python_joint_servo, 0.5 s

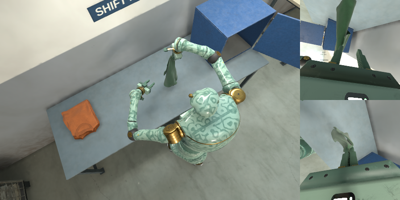R joints 99 15 -59 80 129 -147 -141, 545 -82 502, 35 1 -94, 92 -21 34, 3. L joints 47 51 -39 105 115 -58 -21, 521 152 346, 38 -83 -41, 91 41 0, 42. Torso joints 418. Base. Camera -120 364 1547, 39 -10 -92, -48 -87 -11
right.servo_j([1.732, 0.254, -1.036, 1.392, 2.259, -2.566, -2.462])
right.gripper.move(0.003)
left.servo_j([0.813, 0.887, -0.673, 1.830, 2.013, -1.010, -0.369])
left.gripper.move(0.042)
torso.move(0.418)
base.move(0.000, 0.000, 0.000)

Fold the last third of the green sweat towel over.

right.servo_j([1.732, 0.254, -1.036, 1.393, 2.258, -2.566, -2.463])
right.gripper.move(0.000)
left.servo_j([0.838, 0.800, -0.797, 2.074, 1.372, -0.906, 0.266])
left.gripper.move(0.035)
